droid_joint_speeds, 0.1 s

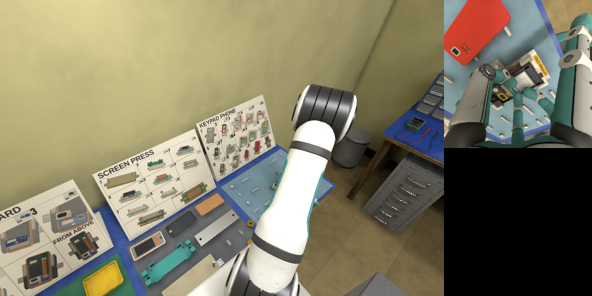R joints 64 41 107 0 32 -156, 284 -455 30, 0 0 -100, -3 100 0, 16, tips 0 -16 132, 110 -36 132, 10 13 132, -9 13 132, -109 -35 133. Torso joints 740. Base. Camera 7 134 850, 58 -43 -69, -60 -80 0

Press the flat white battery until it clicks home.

[0.00, 0.05, -0.01, 0.00, -0.03, 0.00, 0.92, 0.000, 0.000, 0.000, 0.015, 0.000, -0.015, 0.000, 0.000, 0.000, 0.005, -0.005, 0.010, -0.022, -0.002, -0.014, 0.000, 0.000, 0.000, 0.00]
